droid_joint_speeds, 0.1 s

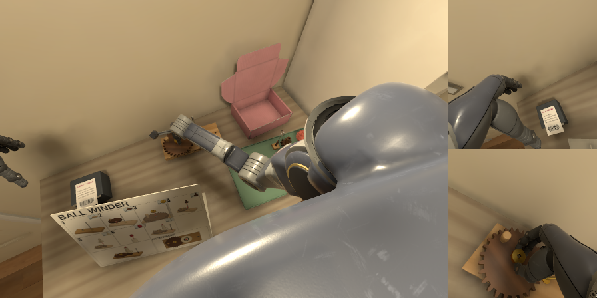R joints 2 25 -26 60 -4 -52 41, 574 -92 63, -5 13 -99, 98 -20 -8, 19, tips 13 29 124, 25 65 126, 5 62 124, -10 40 62, -21 40 56. L joints 53 54 -48 107 41 -99 18, 508 289 390, 0 0 -100, -100 0 0, 96, tips 15 12 123, 21 -106 124, 4 -106 125, -13 -107 122, -28 -104 102. Torso joints 733. Base. Head -33 62. Camera 87 -34 795, 39 -26 -88, -55 -84 0

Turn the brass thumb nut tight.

[-0.37, 0.12, 0.12, -0.18, -0.61, -0.46, 1.44, 0.95, -0.001, -0.040, 0.015, 0.000, 0.029, 0.011, 0.010, 0.026, 0.017, 0.001, 0.000, -0.014, -0.001, 0.010, -0.009, 0.00, 0.00, 0.00, 0.00, 0.00, 0.00, 0.00, 0.00, 0.000, 0.000, 0.000, 0.000, 0.000, 0.000, 0.000, 0.000, 0.000, 0.000, 0.000, 0.000, 0.000, 0.000, 0.000, 0.001, 0.000, 0.000, 0.00, 0.00, 0.00]
